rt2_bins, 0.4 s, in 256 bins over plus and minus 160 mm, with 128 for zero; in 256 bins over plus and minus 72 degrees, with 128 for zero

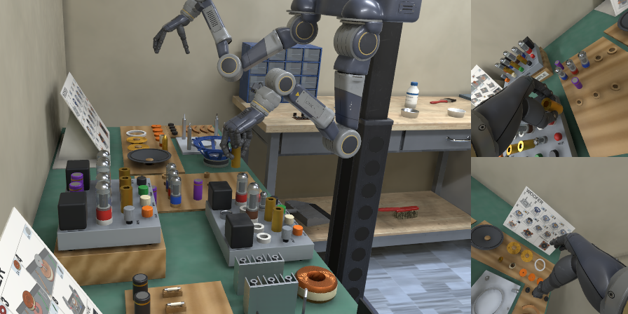R 540 -377 375, 0 0 -100, 100 0 0, 96, tips 15 -12 123, 21 106 124, 4 106 125, -13 107 122, -28 104 102. L 434 247 166, 0 0 -100, -99 -12 0, 19, tips 15 -28 124, 24 -62 126, 6 -63 125, -10 -42 57, -22 -42 51. Base. Camera 774 1481 595, -25 -91 -33, -97 25 6

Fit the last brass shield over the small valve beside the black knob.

0 128 128 128 128 128 128 0 128 128 128 128 128 128 128 128 128 128 128 128 128 128 128 102 186 149 128 127 131 244 128 128 128 128 128 128 128 128 128 128 128 128 128 128 128 128 128 128
